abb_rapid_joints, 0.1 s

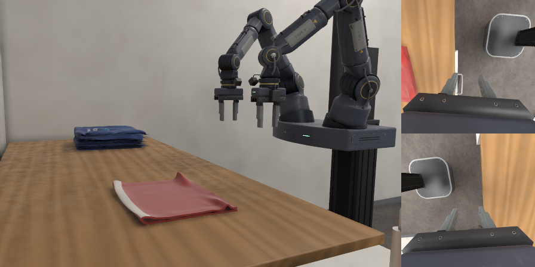R joints -28 37 -14 100 -14 50 -63, 455 -94 982, -1 0 -100, 100 -1 -1, 49. L joints -10 31 -5 103 -23 51 -69, 458 180 981, 0 0 -100, -100 1 0, 49. Torso joints 569. Base. Camera 1153 1147 1086, -42 -90 -12, -91 42 1
T_ROB_R: MoveAbsJ [-28.5,37.2,-14.0,100.3,-13.7,50.2,-62.9], vmax, fine, tool0;
T_ROB_R: g_MoveTo 49.1;
T_ROB_L: MoveAbsJ [-10.5,31.0,-4.6,103.1,-22.7,50.6,-69.1], vmax, fine, tool0;
T_ROB_L: g_MoveTo 49.0;
Set_torso [569.2];
Set_base [0.0,0.0,0.0];

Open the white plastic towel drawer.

T_ROB_R: MoveAbsJ [-28.5,37.2,-14.0,100.4,-13.7,50.2,-62.9], vmax, fine, tool0;
T_ROB_L: MoveAbsJ [-10.1,29.9,-5.1,105.2,-23.7,48.0,-69.0], vmax, fine, tool0;
Set_base [-0.1,0.0,0.0];
